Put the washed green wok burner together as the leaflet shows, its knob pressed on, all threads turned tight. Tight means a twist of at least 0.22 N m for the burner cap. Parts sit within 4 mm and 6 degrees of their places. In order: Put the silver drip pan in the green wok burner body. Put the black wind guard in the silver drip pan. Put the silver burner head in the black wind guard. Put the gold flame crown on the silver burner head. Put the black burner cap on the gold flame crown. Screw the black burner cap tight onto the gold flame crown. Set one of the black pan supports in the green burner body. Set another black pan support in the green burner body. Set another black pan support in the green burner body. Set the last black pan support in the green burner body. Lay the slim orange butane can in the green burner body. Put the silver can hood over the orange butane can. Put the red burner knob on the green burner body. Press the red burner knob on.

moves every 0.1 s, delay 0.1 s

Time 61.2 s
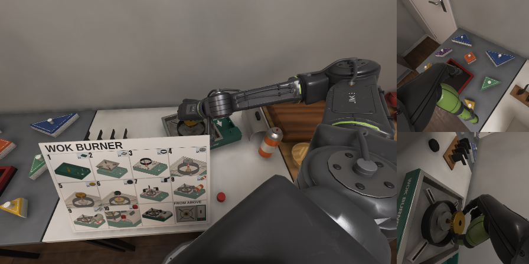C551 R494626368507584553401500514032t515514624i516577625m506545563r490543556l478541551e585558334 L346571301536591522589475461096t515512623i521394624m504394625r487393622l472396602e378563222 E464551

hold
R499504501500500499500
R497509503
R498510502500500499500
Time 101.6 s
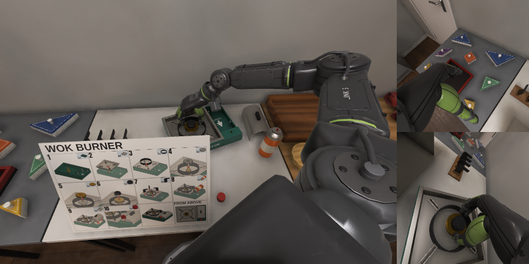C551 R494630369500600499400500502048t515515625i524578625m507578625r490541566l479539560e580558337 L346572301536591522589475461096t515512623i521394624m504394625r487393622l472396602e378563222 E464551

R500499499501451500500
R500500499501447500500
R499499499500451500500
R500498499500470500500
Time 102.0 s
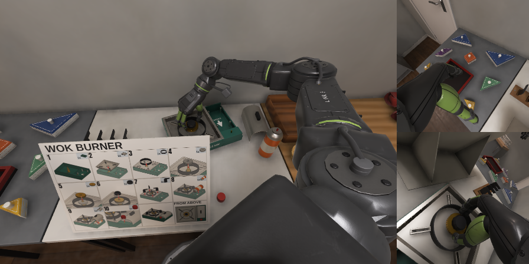C551 R494631369500600499416499445048t515515625i524578625m507578625r490541566l479539560e566563342 L346572301536591522589475461096t515512623i521394624m504394625r487393622l472396602e378563222 E464551

R501498499
hold
Rt500505500i500495500m500495500
hold
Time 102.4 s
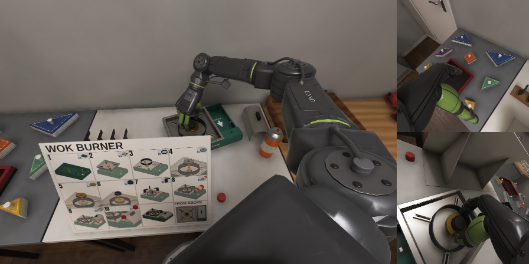C551 R494630369499600499441499419048t515515625i524578625m507578625r490541566l479539560e560565343 L347572301536591522589475461096t515512623i521394624m504394625r487393622l472396602e379563222 E464551

Rt500505500i500495500m500495500
Rt500504500i500495500m500495500
Rt500504500i500495500m500495500
Rt499504500i499500500m500495500
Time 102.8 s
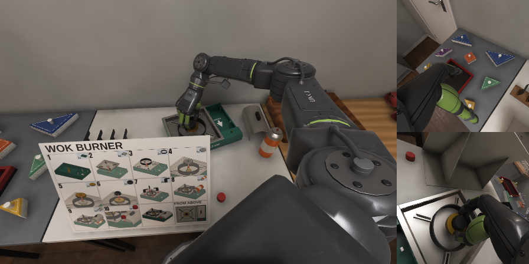C551 R494630369500600499441499419037t516521625i524572625m507572625r490541566l479539560e559565343 L346572301536591522589475461096t515512623i521394624m504394625r487393622l472396602e378563222 E464551

Rt499500500i500499500m500499500
Rt501512498i499494499m499495498r500500498l500500499
Rt502522494i499488497m499490496r500500497l500500497
Rl501500497
Rt502521494i499487497m500488496r500500497
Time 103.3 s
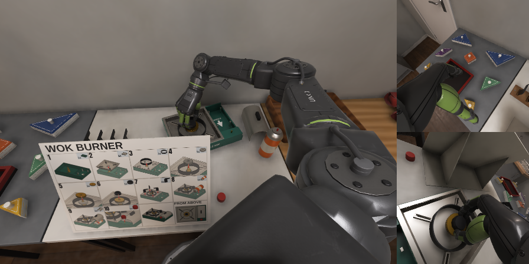C551 R494630369500600499441499419031t515524625i524571625m506570625r490541565l479539558e559565343 L347572301536591522589475461096t515512623i521394624m504394625r487393622l472396602e378563222 E464551

R500498499500499500500r500500497l501501498
Rl500500498
R501497498500500500500t501520494i498488497r500500497l500500498
Rl500500498
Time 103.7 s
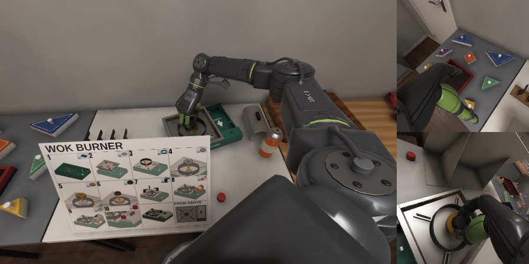C551 R494631369500600499442499419030t516525624i525570625m506569625r491540561l479540555e559565343 L347572301536591522589475461096t515512623i521394624m504394625r487393622l472396602e379563222 E464551

Rr500500497l500501498
R501498499500504500500
R501498499500519500500
R501498499500534500500r499501498l500501498
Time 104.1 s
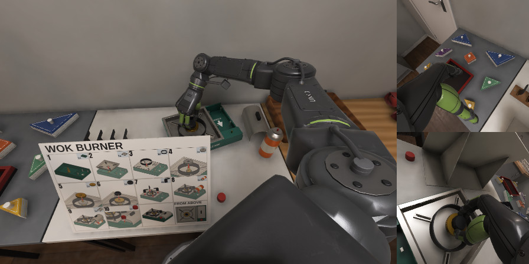C551 R494631368500600499440499420030t515524624i524570625m506569625r491540558l479540553e560565343 L347572301536591522589475461096t515512623i521394624m504394625r487393622l472396602e379563221 E464551

R501497498500541501500e537492489
R501497498500542501500t503523493i498487497m500488496
R500497499500542501500t504526491i498486496m500487495r500502499l500501499
R500497499500541501500t505529490i497484495m499485494
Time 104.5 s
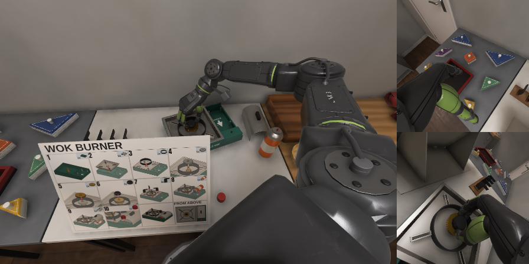C551 R494631368500600499406500465029t513525624i524569625m506569625r490541556l478541551e574562339 L347571301536591522589475461096t515512623i521394624m504394625r487393622l472396602e378563222 E464551

R500497498500537501500
R500497498500532501500t505521494i498488497m499489496
R499497498500530500500t505520494i498489497m500490496
R499497498500530500500
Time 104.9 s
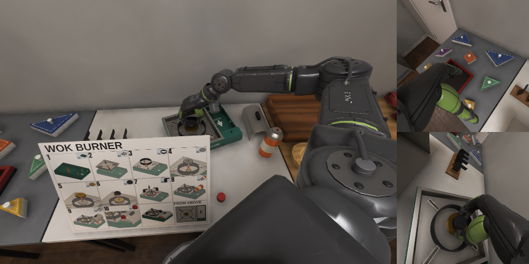C551 R494631369500600500401500514028t514525624i524569625m505568625r490543556l478542550e583559335 L346571301536591522589475461096t515512623i521394624m504394625r487393622l472396602e378563222 E464551

R499497498500531501500t504525492i498487496m500488495
R499497498500532501500t504528491i498485496m500487495
R499496498500534500500t504529490
R499496498500538500500i498485496
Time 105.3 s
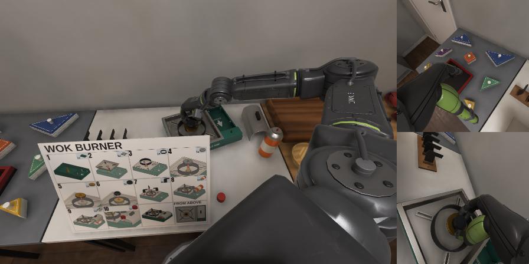C551 R494631368499600500420500560029t515525624i523569625m506568625r490543556l478542550e584559334 L346571301536591522589475461096t515512623i521394624m504394625r487393622l472396602e378563222 E464551

R499496499500542501500
R499496499500543501500
R499496499500543500500e467509514
R499496500500543499500
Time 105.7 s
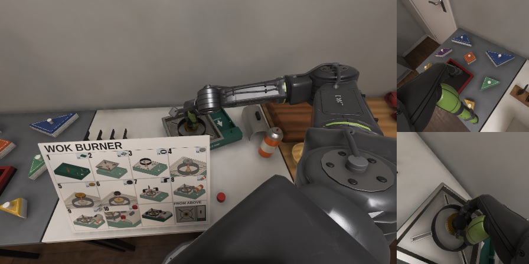C551 R494631368499600500468500595029t514525624i523569625m506568625r490543556l478542550e578564337 L346571301536591522589475461096t515512623i521394624m504394625r487393622l472396602e378563222 E464551

R499496500501543499500
R499496500500543499500
R499496500500543499500
R500496500500544500500e460509506
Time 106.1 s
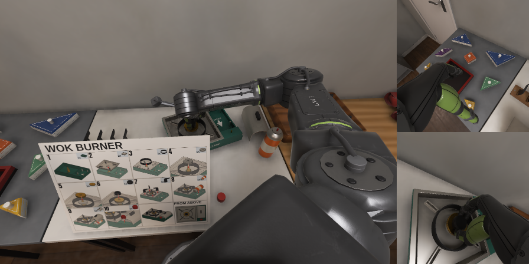C551 R494631368499600500530500595028t514525624i523568625m506568625r490543556l478542550e563569341 L346571301536591522589475461096t515512623i521394624m504394625r487393622l472396602e378563222 E464551

R500496499500541500500e466505504
R501496499500525499500e476500503
Re490500501
R501496499499502499500
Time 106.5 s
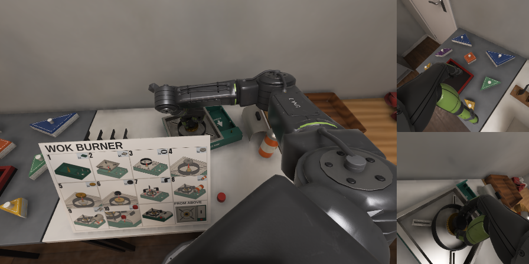C551 R494631368500600501574499567028t514525624i523569625m506568625r490543556l478542550e551571343 L347572301536591522589475461096t515512623i521394624m504394625r487393622l472396602e379563222 E464551

hold
hold
Rt504522494i499488497m500490497
Rt501508498i500496499m500496499
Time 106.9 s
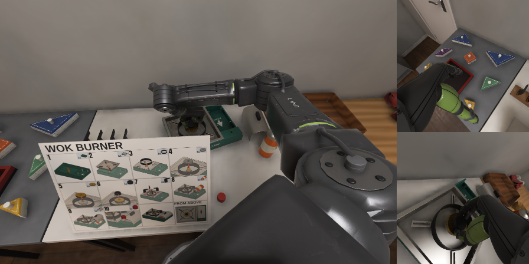C551 R494631368500600500575499566028t514525624i523569625m506568625r490543556l478542550e550572343 L347571301536591522589475461096t515512623i521394624m504394625r487393622l472396602e379563222 E464551

Rt500499500i500501500m500501500
Rt500497500i499503500m500503500
Rt500496500i499505500m500505500
R501498499t500491500i500510500m500510499r500500503l500498504
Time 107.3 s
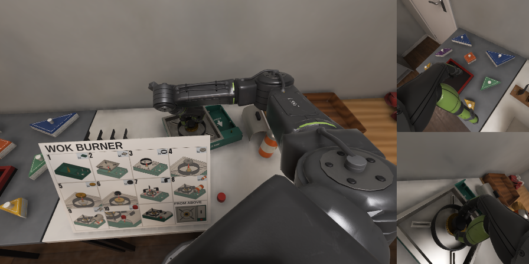C551 R494630368500600501575499566035t514521624i524572626m505571626r490543556l478542550e550572343 L347571301536591522589475461096t515512623i521394624m504394625r487393622l472396602e378563222 E464551

Rt501493500i500507500m501508499r500499504l500499503
Rt501496500i500503500m501504500r500498507l501498506
Rr500499504l500499502
Rr500501503l500500502
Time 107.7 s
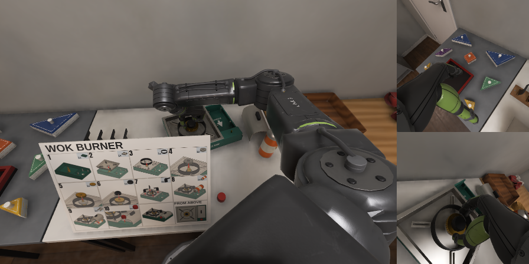C551 R494630368500600501575499566049t515515624i523579626m506579625r490541561l478540555e550571343 L347572301536591522589475461096t515512623i521394624m504394625r487393622l472396602e379563222 E464551

R501499499500497500500t500501500r500500502l500500502
R500499499501480500500
R501499500501461500500r500500502
R502499500500452499500r500500502l500500502e536484497
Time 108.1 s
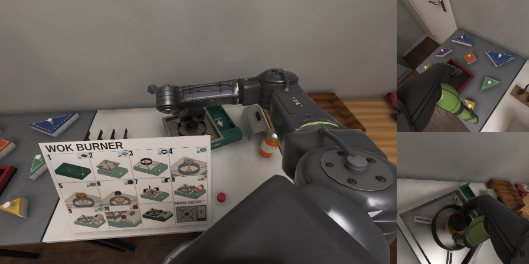C551 R494630368500600501560499580048t515515624i523578626m506578626r490541564l478540558e553571343 L347572301536591522589474461096t515512623i521394624m504394625r487393622l472396602e379563222 E464551

R501499499500451499500r500499501
R501499499501451500500r500499501l501500501
R501499499501451500500
R501499499500451500500
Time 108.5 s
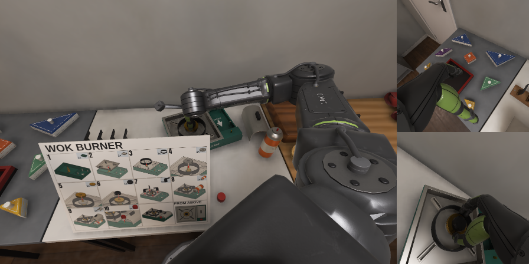C551 R494630369500600502491499600048t515515624i523578626m506578626r490540566l479540559e569565341 L346571301536591522589475461096t515512623i521394624m504394625r487393622l472396602e378563222 E464551

R501499499500452500500e531486487
R501499499500456500500
R500499500500461500500
R500499500500466500500e506489498
